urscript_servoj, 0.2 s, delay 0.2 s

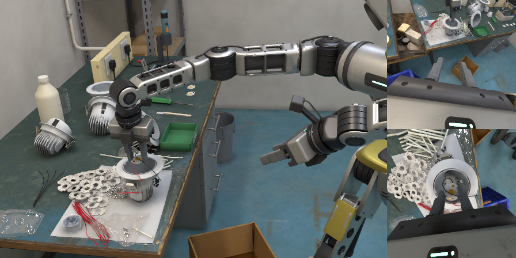R joints 89 41 -94 39 88 -92 -42, 554 -449 140, -11 -9 -99, -65 76 0, 32. L joints 128 30 -128 115 -27 11 -42, 424 -45 283, 20 -79 -57, -97 -25 0, 40. Torso joints 377. Camera 1018 570 796, -48 -74 -46, -82 57 -6
servoj([1.5520, 0.7077, -1.6369, 0.6736, 1.5304, -1.6134, -0.7384]) # right
rq_move(181) # right
servoj([2.2414, 0.5179, -2.2382, 2.0056, -0.4650, 0.1872, -0.7268]) # left
rq_move(161) # left
set_torso([0.377])

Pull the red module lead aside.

servoj([1.5398, 0.6912, -1.6318, 0.6372, 1.5326, -1.6090, -0.7108]) # right
rq_move(204) # right
servoj([2.2406, 0.5183, -2.2379, 2.0049, -0.4649, 0.1878, -0.7269]) # left
